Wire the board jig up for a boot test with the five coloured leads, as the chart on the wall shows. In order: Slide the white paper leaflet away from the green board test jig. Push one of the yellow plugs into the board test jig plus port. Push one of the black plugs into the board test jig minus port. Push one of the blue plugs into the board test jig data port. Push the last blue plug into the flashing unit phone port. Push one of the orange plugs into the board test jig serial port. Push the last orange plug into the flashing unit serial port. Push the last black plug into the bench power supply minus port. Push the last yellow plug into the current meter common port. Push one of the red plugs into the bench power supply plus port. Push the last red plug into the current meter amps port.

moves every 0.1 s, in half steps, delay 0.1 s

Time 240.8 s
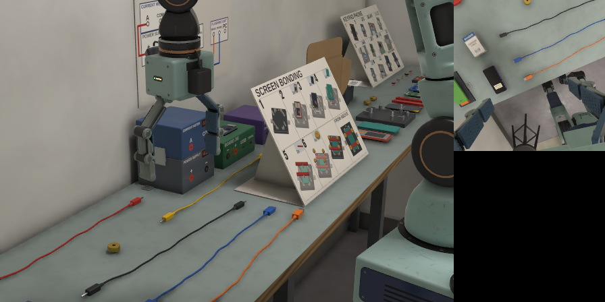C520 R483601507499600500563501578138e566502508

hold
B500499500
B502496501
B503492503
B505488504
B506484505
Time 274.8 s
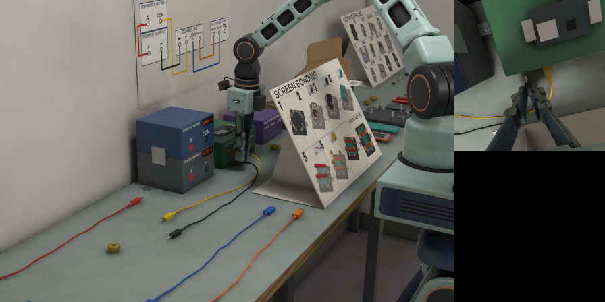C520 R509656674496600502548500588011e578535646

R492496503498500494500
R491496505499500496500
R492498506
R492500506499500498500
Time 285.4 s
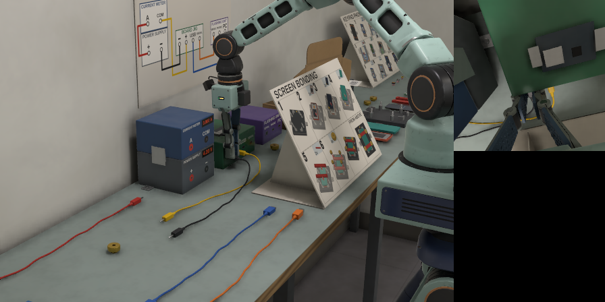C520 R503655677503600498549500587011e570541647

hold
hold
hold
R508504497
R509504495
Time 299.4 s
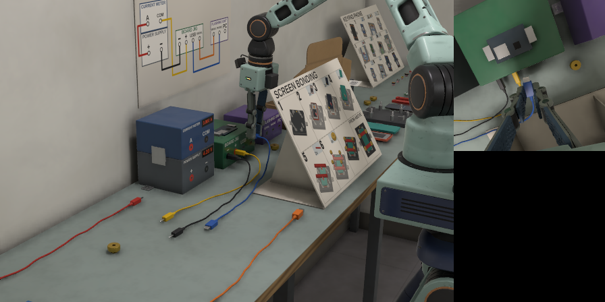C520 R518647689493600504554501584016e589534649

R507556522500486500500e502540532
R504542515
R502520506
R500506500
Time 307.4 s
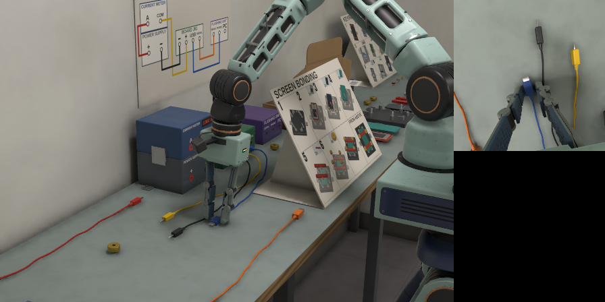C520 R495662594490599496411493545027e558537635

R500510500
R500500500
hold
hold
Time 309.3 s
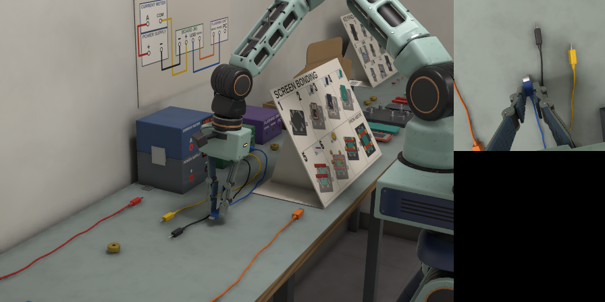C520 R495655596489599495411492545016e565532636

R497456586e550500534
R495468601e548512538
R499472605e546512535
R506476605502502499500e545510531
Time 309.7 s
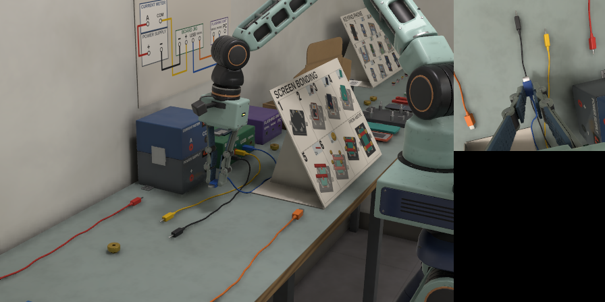C520 R494645615489599495411493545016e576533643

R515480606e545510528
R521486601500502500500e545510525
R527490596500504500500e546508523
R525494577e536508517
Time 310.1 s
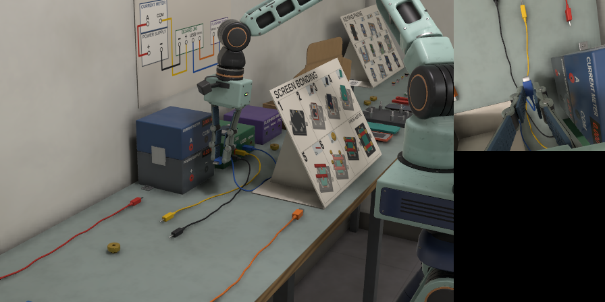C520 R498641638489599495412493547016e586536649

R521496555
R515498539502502499500
R514500534
R520500548503504500500
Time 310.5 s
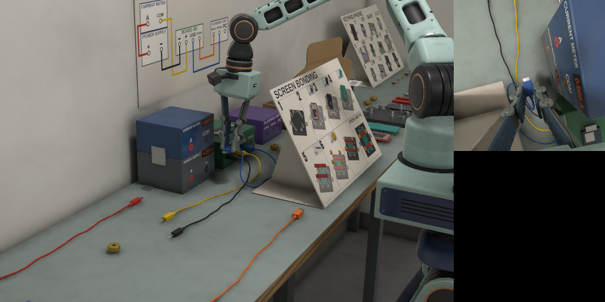C520 R502640650490599495413493548016e591537651

R533500571501508502500
R542498589500512500500e542514518
R546500597500516500500
R546502594500520500500
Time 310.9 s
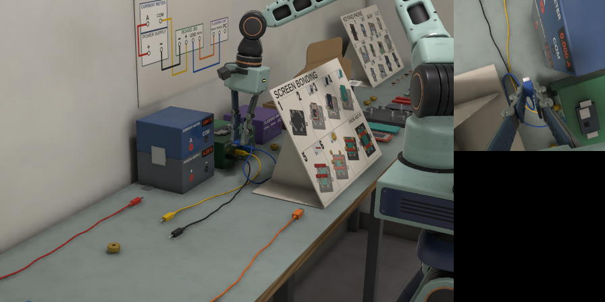C520 R510640666489599496416493554016e599539654

R545502589500522500500
R538502574502522499500
R528502552502516499500e515510506
R520500538502512499500
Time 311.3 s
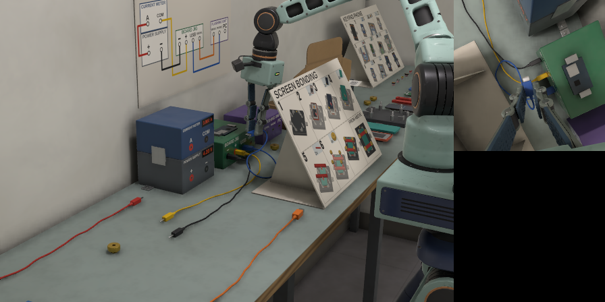C520 R519640684489599498426493567016e604541656

R516500533500512500500
R523502545500518500500
R535504567500524500500
R543506583500530500500
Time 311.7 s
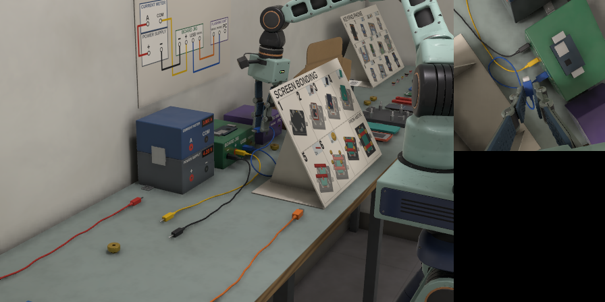C520 R524641694489599499434493575016e606543657

R546508591500532500500e511524514
R537508576502526499500e508524514
R526508556502520499500
R518506539502516499500
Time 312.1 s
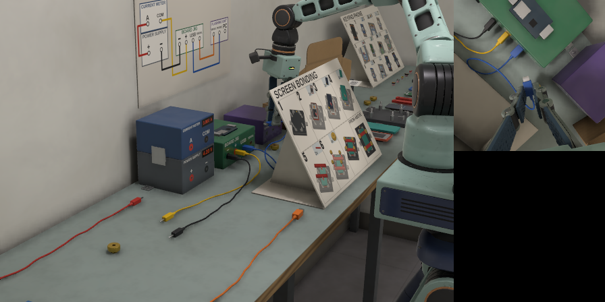C520 R533642711489599501452494587016e608548660

R515506532503514500500
R514506534501524502500
R517508540500538500500
R515508539500548500500
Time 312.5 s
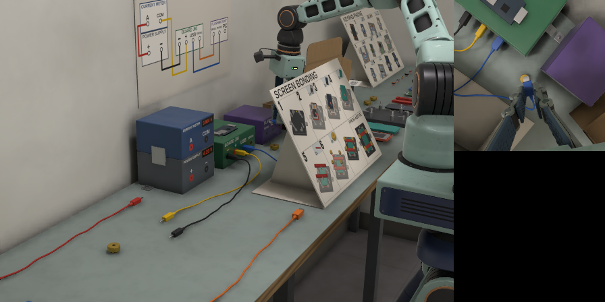C520 R537644719489599503467494594016e607550661

R512506531500552500500
R509504521500554500500
R505502516502556499500e488496497
R506502513502556499500e488496497
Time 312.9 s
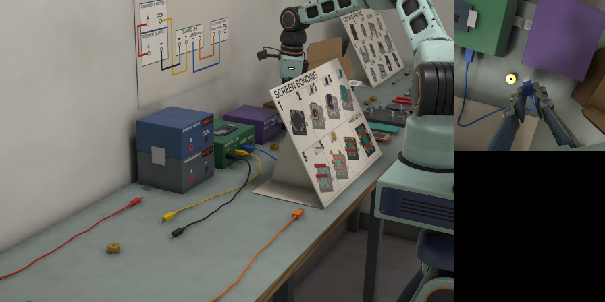C520 R539645725491599507507494600016e604549660

R506506513500554500500
R508524519500546500500
R510546525500534500500
R509552524500520500500
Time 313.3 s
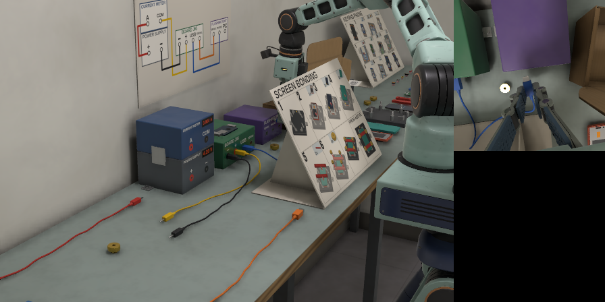C520 R541649729494599509543494590016e600552661

R506540518501508502500
R505522509
hold
hold
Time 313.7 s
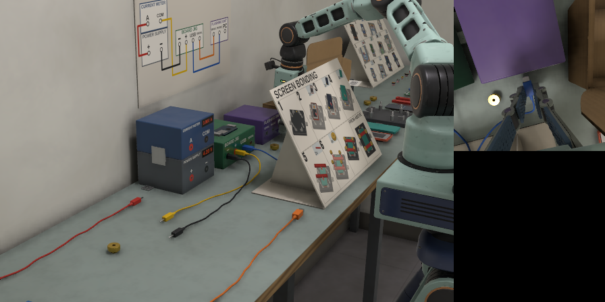C520 R542656733494599510549494587016e599556663

hold
R497498502499502498500
R492498503
R490498503498502497500
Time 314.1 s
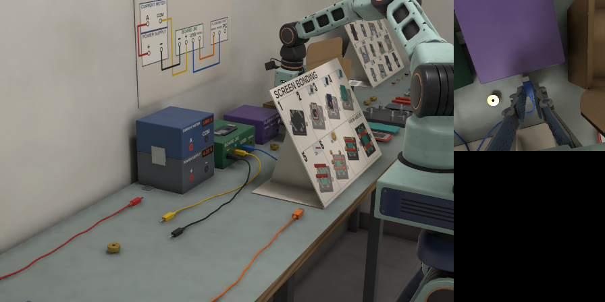C520 R542656733495599509549494587016e598556663

R492498503
R492500503
R491500505
R486500508
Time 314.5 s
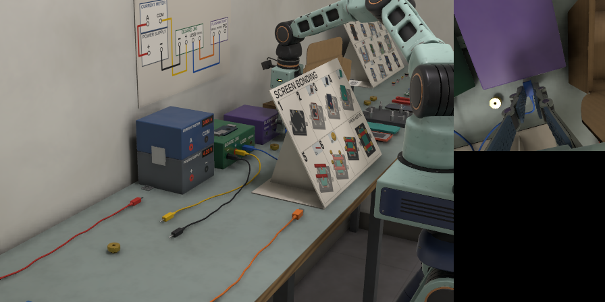C520 R540656734496600509550494587016e595558663

R483500511
R479498512
R476500511
R477500513
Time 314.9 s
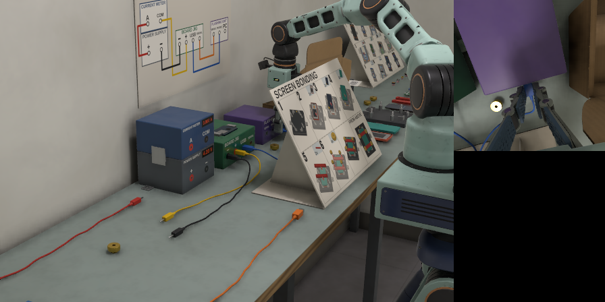C520 R538656735498600507550495587016e591562664

R483500508
R494500502
R503500498
R505500496
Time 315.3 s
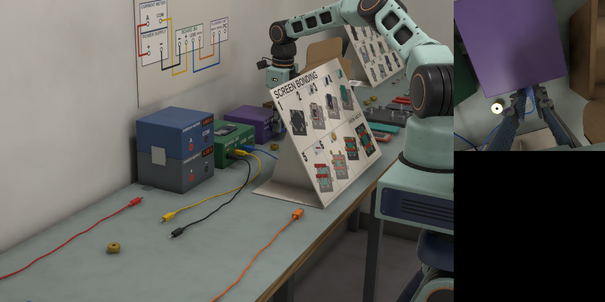C520 R538656735497600508550494587016e593560664

hold
hold
R500500500500500500500
hold
hold
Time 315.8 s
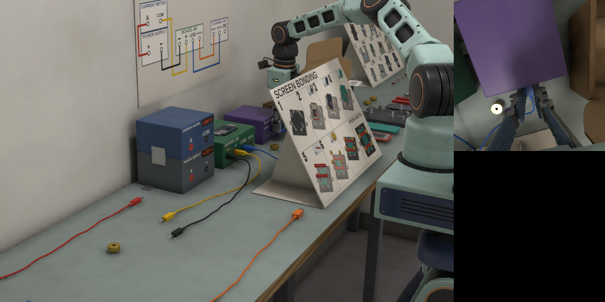C520 R538656735496599509550494586016e593559663

hold
R502500499500500500514
hold
hold
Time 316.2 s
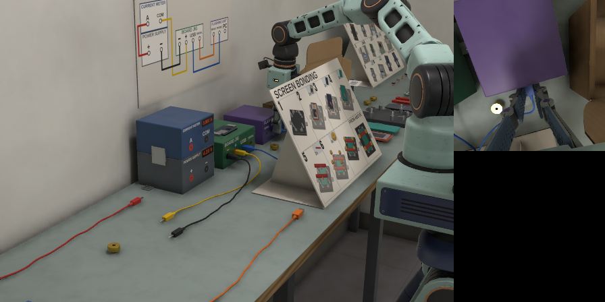C520 R538656735496599509550494586028e594559663

hold
R500498500
R503488498
R508474494
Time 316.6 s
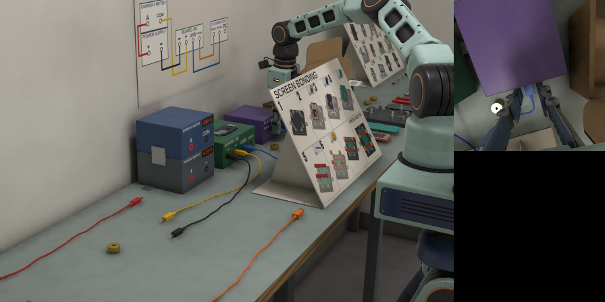C520 R538655735496599509550494586030e594558663

R508452478499504498500
R505436458499508498500
R490438436500516500500
R476456417498522501500
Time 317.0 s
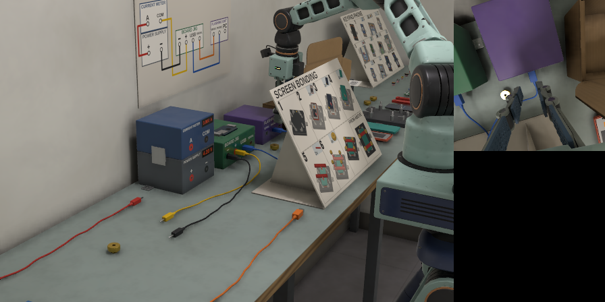C520 R538643726497599510556494583030e597545658

R463474407497526500500e493442462
R457482407497528500500e484452464
R454488406498526501500e477456465
R454492406498526501500e473460463
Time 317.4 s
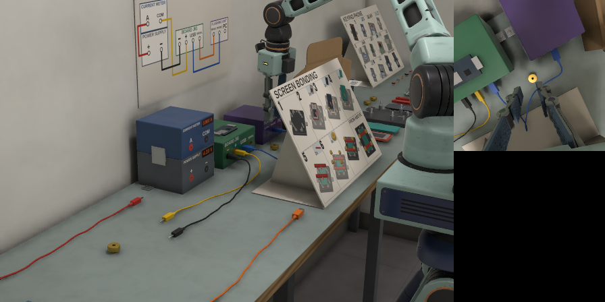C520 R529638706498599510571495570030e594533649

R451496406498526501500e467466465
R451496409497526500500e466472466
R450496407497526500500e464474464
R451498409498526501500e464478464
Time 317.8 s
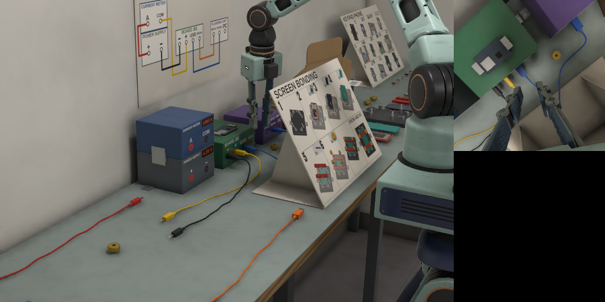C520 R518637685499600510584495554030e586526641

R453498408498528501500e464478464
R455498408498526501500e465480462
R457498404500526500500e466482460
R460500401500528500500
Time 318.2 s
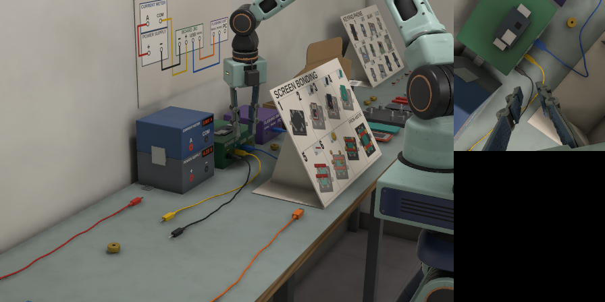C520 R508637664501600510593496536030e578521632

R464500403500526503500
R469500405500524503500
R475500420500522500500
R483502440500516500500
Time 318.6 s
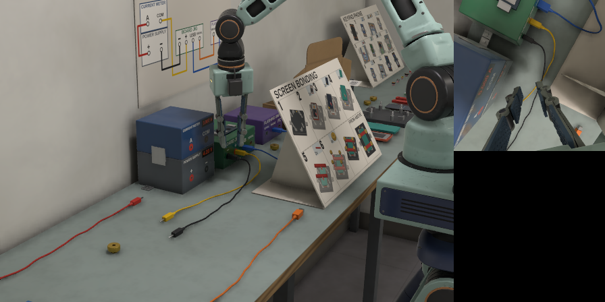C520 R501637644501599510598497518030e571518623

R491502459498512501500
R495500468498508501500e496498495
R500502454498512501500
R504504431500520500500
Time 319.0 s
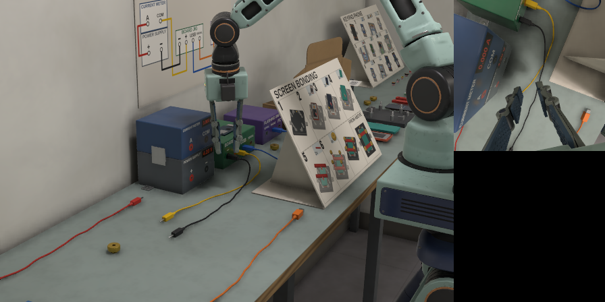C520 R500637635502600509600498509030e570517619

R520506415500528500500
R540510412500532500500
R563512425501532502500
R579512435501530502500
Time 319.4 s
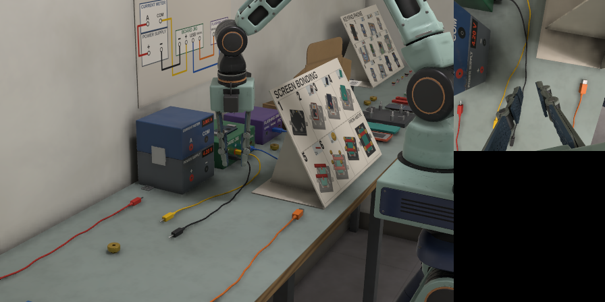C520 R508639616503599510599498486030e571511608

R589512448498530501500e543470461
R593514457500528500500e544474465
R594516461500526500500
R591520461499524498500
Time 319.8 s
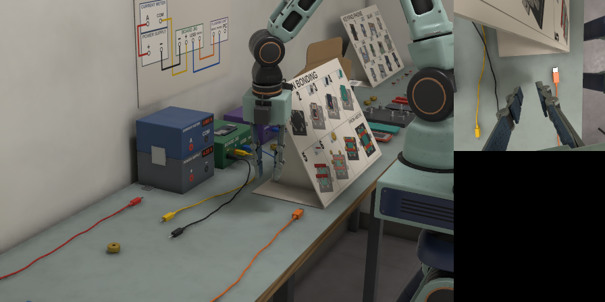C520 R528643606503599510594500465030e581504598

R572536469499520498500
R546554481499514498500
R523552490
R509540495
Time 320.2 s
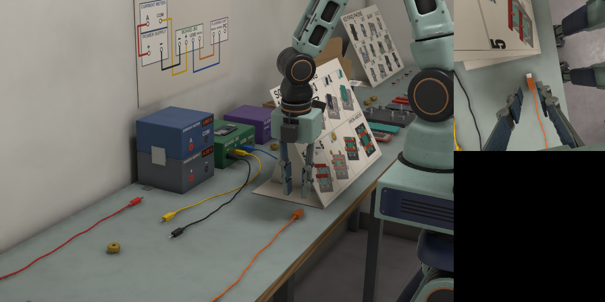C520 R539652601505600508589499455030e578505598

R502522499500500500500
hold
hold
hold
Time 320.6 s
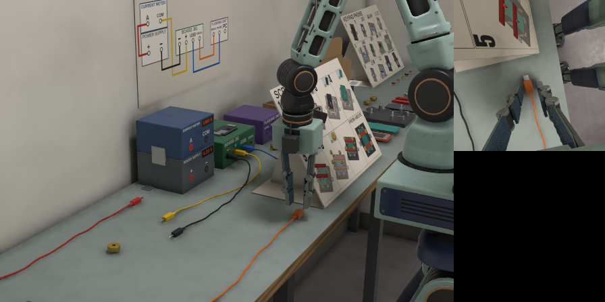C520 R539655600505600508589499455030e575507599

hold
hold
hold
R498500501
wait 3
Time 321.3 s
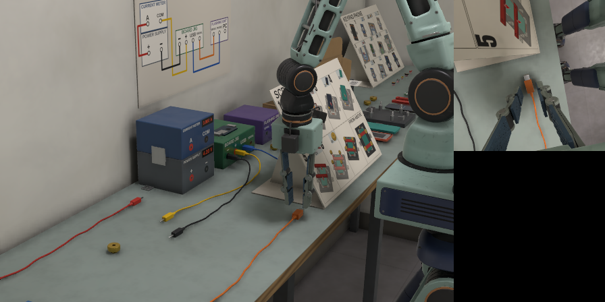C520 R539655601505600508589499455030e575507599

hold
R500502500
R499506498
R499508498
R499510498
R500510497503500500500
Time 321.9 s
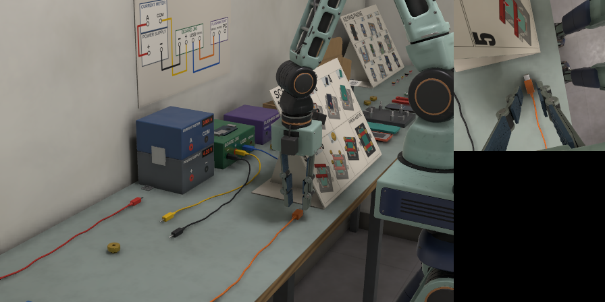C520 R539657600505600508589499455030e573508599

R499510498
R500510500
R500512500500498500500
R500512500
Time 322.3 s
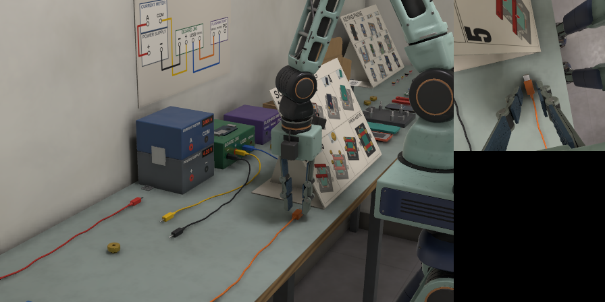C520 R539659600505599510589500455030e570509599

R500510500
R500510500
R500510500
R500510500
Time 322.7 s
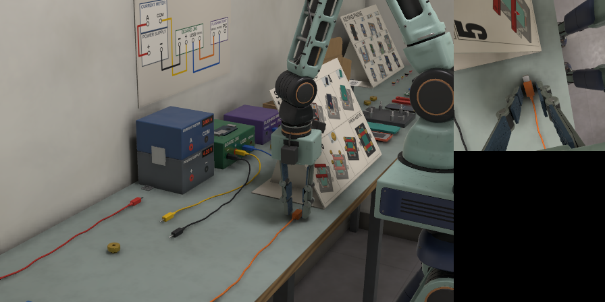C520 R539662600505599510590500455030e567510599

R500510500
R500510500
R500500500
hold
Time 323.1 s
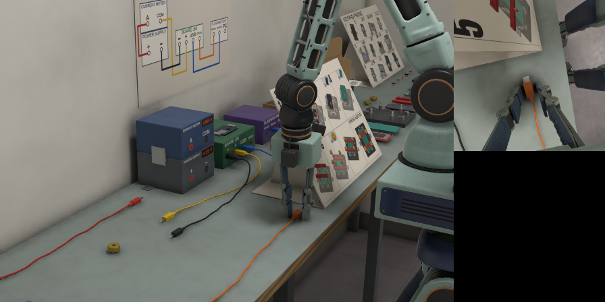C520 R539663600505599510590500456030e566511598

hold
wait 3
R499500498500500500470
hold
hold
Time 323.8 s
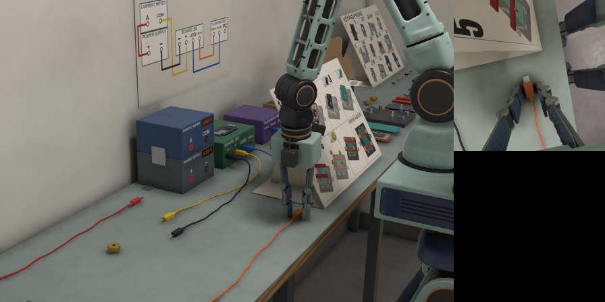C520 R539663600505599510590500456023e566511598

hold
hold
hold
hold
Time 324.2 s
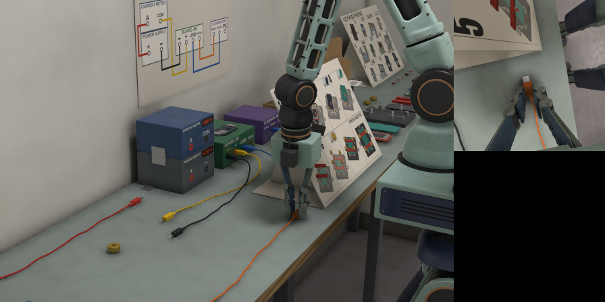C520 R539663600505599510590500456015e566511598

R500488500
R498472501
R485452510
R462436520
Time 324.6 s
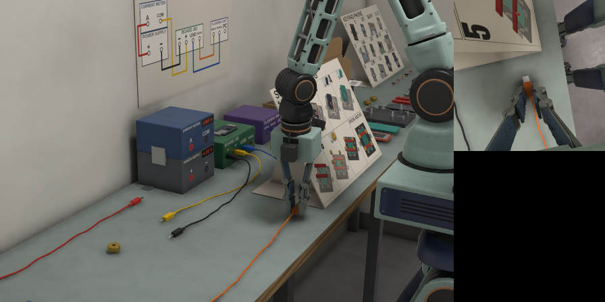C520 R537657601504599510590501456015e572508598

R438446534
R415464544
R404478550e471524541
R407480553
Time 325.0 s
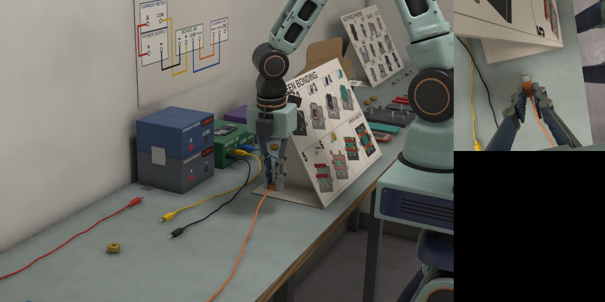C520 R520647610506599509590499455015e572509604

R413480561501498502500
R419480572501494502500
R436482584500490503500
R457484595500486503500
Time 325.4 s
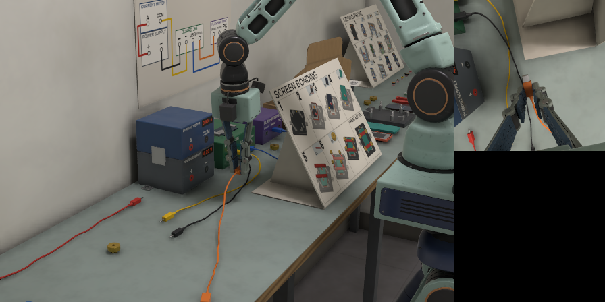C520 R503643626505599509591499459015e566515612

R482488590501486502500e506518543
R498492578503486500500
R505496555501488502500
R507498535501492502500
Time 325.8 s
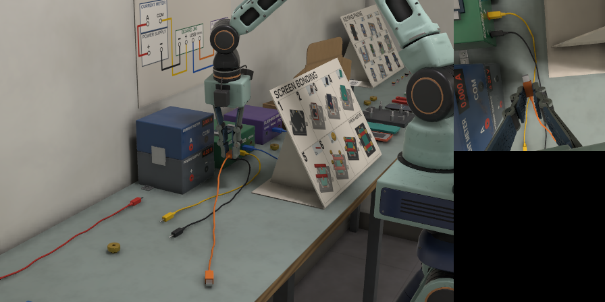C520 R502641642503599510595500469015e568518620

R512498541502490499500
R518498562502486499500
R526500581500480500500
R533500596500476500500e533512545
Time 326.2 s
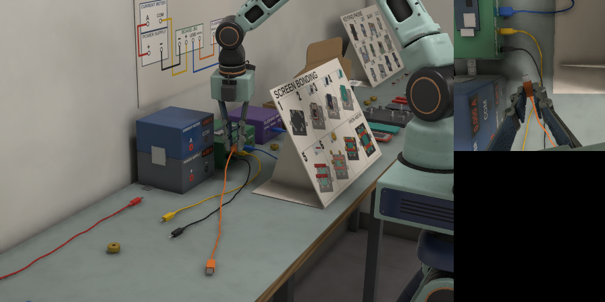C520 R506641656503599511598499480015e571520625

R534502595500474500500
R534504588501472502500
R527504563501478502500
R518502539500486500500
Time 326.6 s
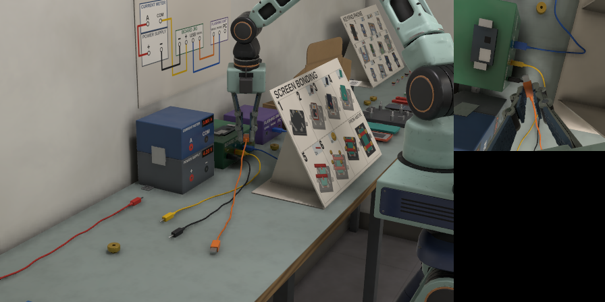C520 R513641674500599511600500499015e578523633

R516504536502486499500
R521506542502480499500
R528506555500466500500
R530506561501452502500e543520538
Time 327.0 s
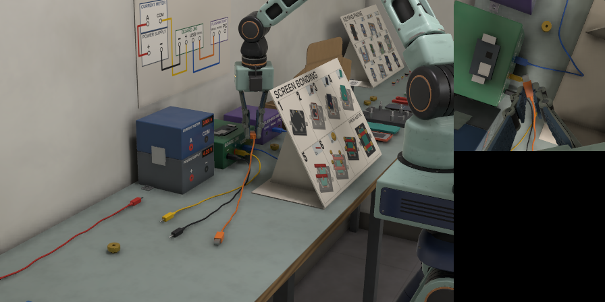C520 R518642683499599511599499516015e582525638

R526506553501446502500
R521504542501444502500
R514502530500444500500
R511502524500444500500
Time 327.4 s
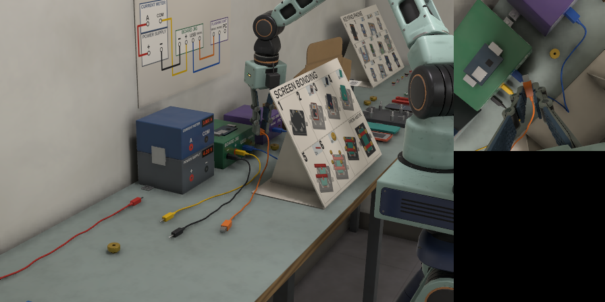C520 R523643693494599510583500555015e591529645

R510506523500442500500
R510508523500444500500e534528530
R511530524500456500500
R513554526501470502500
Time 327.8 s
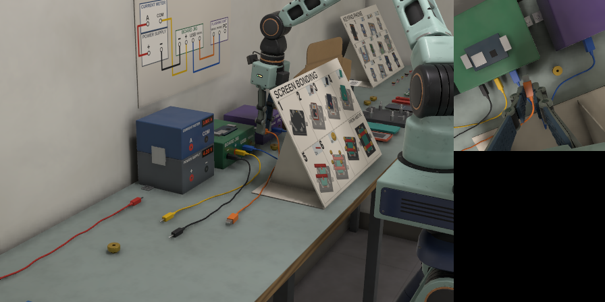C520 R525647698490599507555500583015e597536652

R508556519501484502500
R506542513
R502522506
hold
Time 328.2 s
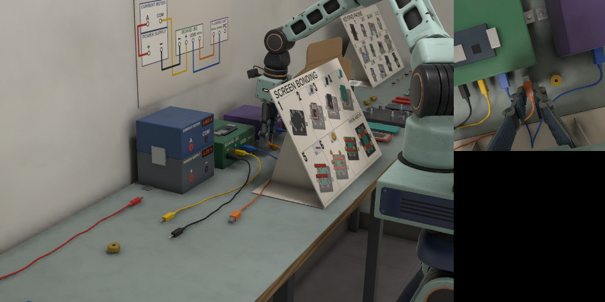C520 R526656702489599506549500587015e597542656

hold
R500500500
hold
R494500502499498498500
R487500506
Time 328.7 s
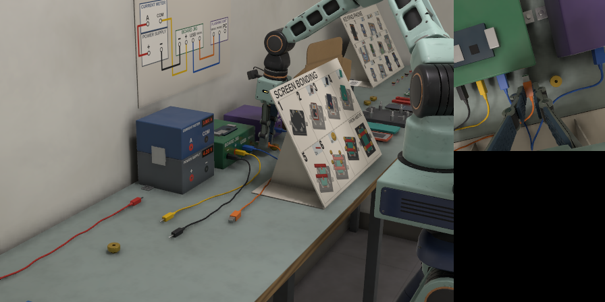C520 R526656702489599506549500587015e596542656

R482502506
R486500508
R486498508
R482498509
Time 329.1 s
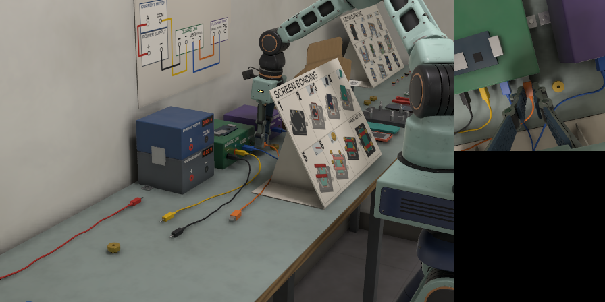C520 R523656703490599506549500587015e594544657

R476498511
R473498514
R477498513
hold
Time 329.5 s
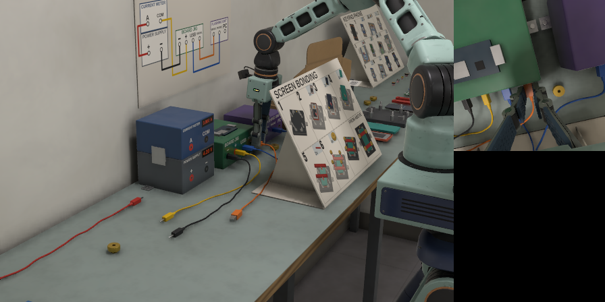C520 R521656704492600504549500587015e590547657

R494500502
R503500498e518494501
R505498496
R505498496
